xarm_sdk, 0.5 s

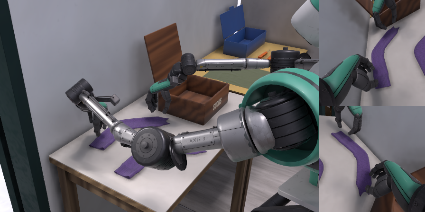R 634 54 860, 0 0 -100, 87 49 0, 31, tips 15 24 124, 21 70 125, 4 70 126, -12 70 122, -28 73 109. L 658 295 859, 1 1 -100, -63 78 0, 31, tips 15 -23 125, 21 -70 126, 4 -70 125, -12 -70 122, -28 -73 109. Base. Camera -236 786 1504, 67 -57 -48, -64 -77 1
right.set_servo_cartesian([634.0, 53.8, 860.0, -179.8, -0.3, 119.6])
right.set_gripper_position(274)
right.move_thumb(15.3, 23.7, 124.0)
right.move_index(21.0, 69.8, 125.2)
right.move_middle(4.1, 69.6, 125.6)
right.move_ring(-12.4, 70.0, 121.7)
right.move_little(-27.6, 72.8, 109.2)
left.set_servo_cartesian([658.1, 294.8, 858.9, 180.0, 0.7, -140.8])
left.set_gripper_position(278)
left.move_thumb(15.0, -23.2, 124.5)
left.move_index(20.9, -69.6, 125.7)
left.move_middle(4.1, -69.7, 125.4)
left.move_ring(-12.4, -70.1, 121.6)
left.move_little(-27.6, -72.9, 109.1)
base.move(0.0, 0.0, 0.0)

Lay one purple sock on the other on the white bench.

right.set_servo_cartesian([633.1, 53.3, 813.2, -179.8, -0.3, 119.6])
right.set_gripper_position(276)
right.move_thumb(15.4, 23.6, 124.0)
right.move_index(20.9, 69.8, 125.1)
right.move_middle(4.1, 69.3, 125.3)
right.move_ring(-12.5, 70.0, 121.8)
right.move_little(-27.5, 72.7, 109.2)
left.set_servo_cartesian([654.0, 299.1, 812.4, 179.9, 0.7, -141.3])
left.set_gripper_position(277)
left.move_thumb(15.1, -23.2, 124.6)
left.move_index(20.9, -69.5, 125.7)
left.move_ring(-12.5, -69.9, 121.7)
left.move_little(-27.5, -72.7, 109.1)
base.move(-0.1, 0.0, 0.0)
